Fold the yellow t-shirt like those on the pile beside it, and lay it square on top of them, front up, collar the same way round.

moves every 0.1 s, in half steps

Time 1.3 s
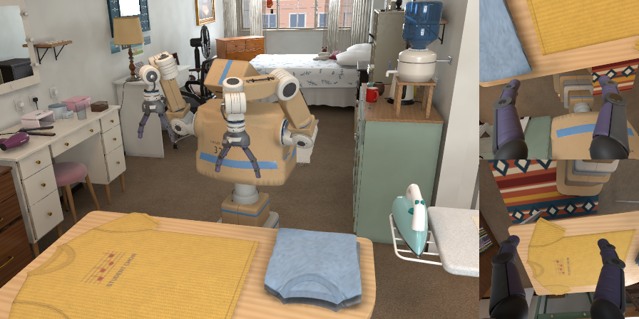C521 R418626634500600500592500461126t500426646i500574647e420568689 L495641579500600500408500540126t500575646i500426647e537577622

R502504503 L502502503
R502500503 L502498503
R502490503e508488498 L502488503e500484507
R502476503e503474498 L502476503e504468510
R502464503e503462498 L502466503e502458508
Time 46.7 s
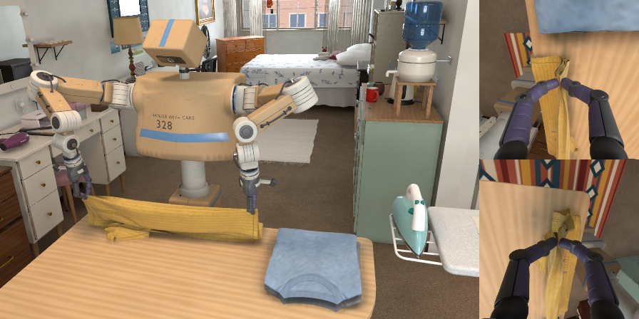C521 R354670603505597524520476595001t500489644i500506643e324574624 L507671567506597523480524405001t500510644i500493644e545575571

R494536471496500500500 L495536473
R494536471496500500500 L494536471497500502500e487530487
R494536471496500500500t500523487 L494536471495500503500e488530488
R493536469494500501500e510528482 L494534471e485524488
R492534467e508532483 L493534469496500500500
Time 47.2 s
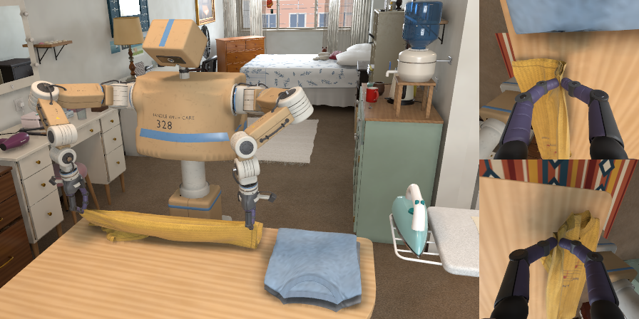C521 R352681593505598520520479596000t500489644i500506643e326582619 L505681558505598521479521404001t500510644i500493644e541582568

R493534469497500502500e514530480 L492534467496500500500
R493534469497500502500 L493532469494500501500e485528491
R492532467494502501500 L493532469e487530489
R492532467494500501500 L495534468496500500500
R492532467496500500500e516530481 L492532467496500500500
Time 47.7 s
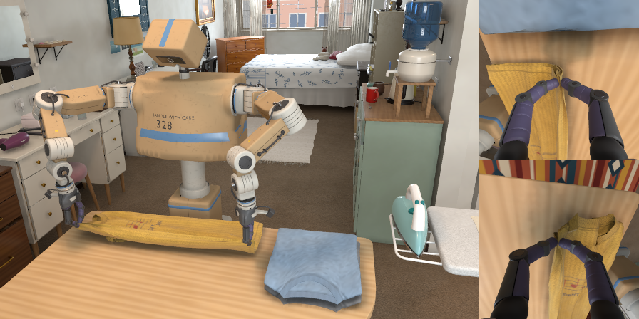C521 R350690583504598517520483596000t500489644i500506643e331589614 L503690548505598517479518404001t500510644i500493644e535590565

R494532466496500500500e516538481 L492530467494500501500
R492532467495500503500e522532482 L493530469
R493530469e528522481 L495528468497500502500
R495526468496500500500e529518478 L493526469497500502500
R493520474496500500500 L494520475496500500500e478526495
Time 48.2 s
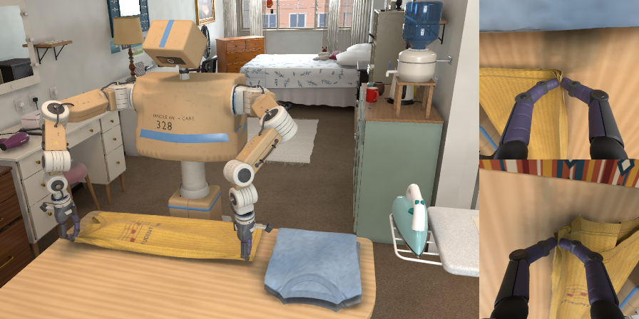C521 R348697575503599515521485597000t500489644i500506643e337597609 L502698540503599515479515403001t500510644i500493644e528596563

R495516477496500500500 L494516478496500500500
R497514483497500502500 L497514483496500500500
R497508488497500502500 L497508488
R499504494 L500504496
R500502500 L500502500
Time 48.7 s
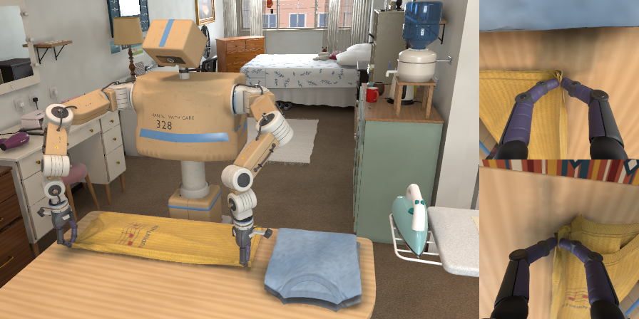C521 R347700569503599512521488597000t500489644i500506643e340600607 L500700535503599512479512403001t500510644i500493644e525600563

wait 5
R500500504 L500500504
hold
hold
L501500502
hold
R500502500 L500502500
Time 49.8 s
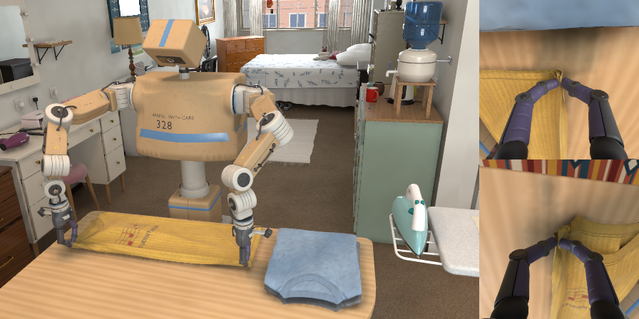C521 R347700570503599512521488597000t500489644i500506643e340600607 L500700535503599512479512403001t500510644i500493644e525600563

R500502496 L500502496
R498502492 L499502494
R498502492 L499502491
R499502494t500519490i500474484 L499502491t500481491i500526485
R500500496497500499500t500516493i500478488 L498500497498500501500t500485493i500522488
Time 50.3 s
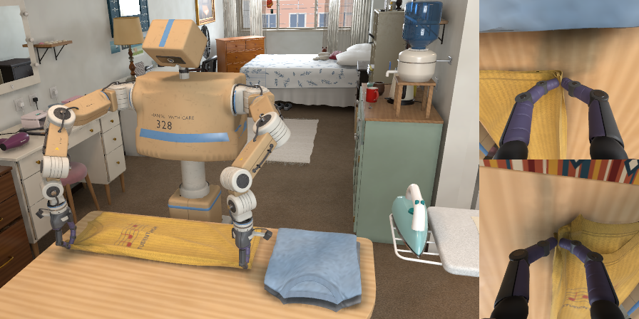C521 R346700567503599512521488597001t500489644i500506643e343601605 L500700533503599512479513403001t500510644i500493644e523600562

R499500498t500515494i500481490 L499500498t500486494i500519490
R499500498497500502500t500507497i500491496 L499500498496500500500t500494497i500509496
R499502498497500502500t500496501i500506502 L499502498t500504501i500494501
R501500497496500500500t500492502i500511503 L501502497497500502500t500508502i500489503
R501500497496500500500t500488502i500516503 L501500497497500502500t500512502i500485503
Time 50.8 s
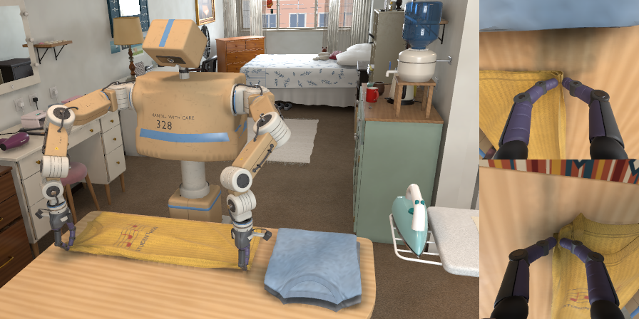C521 R346700566502600510521490597004t500488645i500508645e342600606 L500700531503599510479510403005t500512645i500491644e524600562

R500500496496500500500t500492501i500511502 L500498496494500501500t500509501i500489502
R498498497496500500500t500493500i500509500 L498498497t500507500i500492500
R498494497495500503500i500504500 L498494497496500500500
R499488498495500503500t500495500i500506500 L499488498496500500500t500505500i500495500
R500482500496500500500i500504500 L502482499494500501500
